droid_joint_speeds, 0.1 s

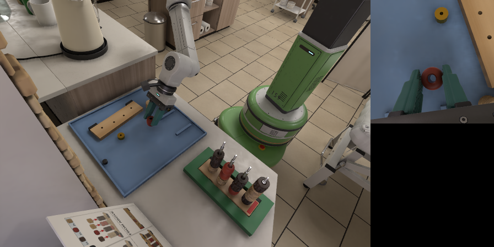R joints 52 79 -135 114 20 -47 -96, 823 27 774, 48 14 -86, 29 -96 0, 32. Torso joints 432. Base. Camera 1004 497 1366, -38 -52 -77, -88 47 11

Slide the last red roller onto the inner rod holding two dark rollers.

[-0.06, 0.40, 0.22, 0.50, 0.33, -0.25, 0.11, 0.75, -0.001, 0.000, 0.000, 0.00]
